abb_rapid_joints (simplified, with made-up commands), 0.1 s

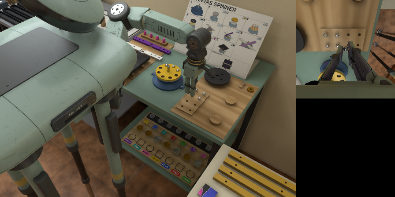R joints -35 110 75 125 65 90 -2, 534 -194 75, 0 0 -100, -100 1 0, 14. Torso joints 618. Base. Camera -212 -548 836, 55 44 -71, 61 -79 -1
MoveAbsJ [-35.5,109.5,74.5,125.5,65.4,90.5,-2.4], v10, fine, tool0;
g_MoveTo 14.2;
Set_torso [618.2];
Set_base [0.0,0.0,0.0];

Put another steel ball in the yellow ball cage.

MoveAbsJ [-42.8,108.5,69.6,125.0,63.0,95.1,3.6], v300, fine, tool0;
g_MoveTo 12.2;
Set_base [-0.1,0.1,0.0];
